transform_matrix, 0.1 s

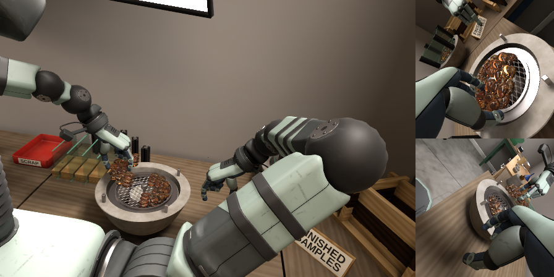R 395 -282 1018, 0 -1 -100, 1 100 -1, 30, tips 13 10 105, 12 69 105, 5 36 62, -8 34 55. L 458 -5 1023, 0 1 -100, -15 99 1, 25, tips 13 -17 104, 13 -70 105, 6 -38 52, -9 -36 47. Base. Camera -181 -263 1490, 88 4 -47, 10 -99 11
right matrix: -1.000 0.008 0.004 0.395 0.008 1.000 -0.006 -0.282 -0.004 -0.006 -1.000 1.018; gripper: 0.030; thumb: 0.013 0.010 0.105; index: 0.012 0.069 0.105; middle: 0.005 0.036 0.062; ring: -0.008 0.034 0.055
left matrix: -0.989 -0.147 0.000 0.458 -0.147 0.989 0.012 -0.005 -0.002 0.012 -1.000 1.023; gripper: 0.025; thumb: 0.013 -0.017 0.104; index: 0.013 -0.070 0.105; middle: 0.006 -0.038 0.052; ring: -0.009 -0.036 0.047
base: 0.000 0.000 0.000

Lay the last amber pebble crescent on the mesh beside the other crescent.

right matrix: -1.000 0.008 0.004 0.395 0.008 1.000 -0.005 -0.282 -0.004 -0.005 -1.000 1.018; gripper: 0.031; middle: 0.005 0.036 0.061
left matrix: -1.000 -0.003 -0.003 0.456 -0.003 1.000 0.011 -0.024 0.003 0.011 -1.000 1.014; gripper: 0.009; thumb: 0.014 -0.029 0.102; index: 0.014 -0.059 0.105
